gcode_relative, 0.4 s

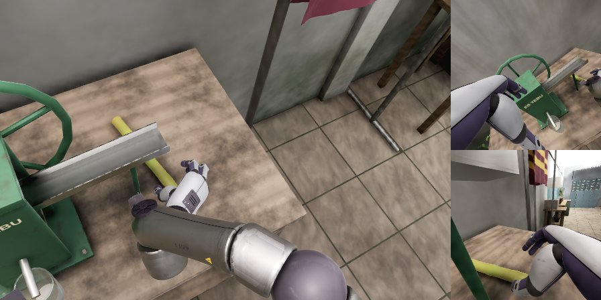R 692 7 72, 65 12 -75, 34 -93 14, 65, tips 17 11 137, 26 92 138, 6 93 138, -11 31 89. L 486 302 424, 0 0 -100, -99 -13 0, 106, tips 17 12 136, 28 -115 137, 5 -116 138, -18 -116 134. Camera 314 122 915, 42 -26 -87, -36 -93 11

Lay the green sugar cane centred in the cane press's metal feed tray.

T1 G91 G1 X25.8 Y11.4 Z-22.2 A0.0 B0.0 C0.0 S39.1
T1 M100 (thumb) -0.1 14.4 0.0
T1 M100 (index) -1.3 -15.2 0.1
T1 M100 (middle) 0.0 -15.3 0.1
